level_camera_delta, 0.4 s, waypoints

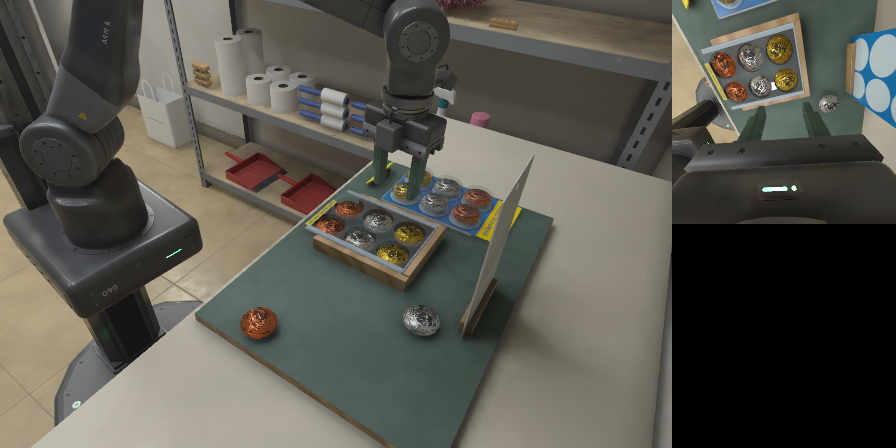R 104 380 563, 1 100 0, 74 -1 -67, 53. Base. Camera 573, 2 64 77, 100 -3 0

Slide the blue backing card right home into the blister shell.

R552403457499487499491 B500500500
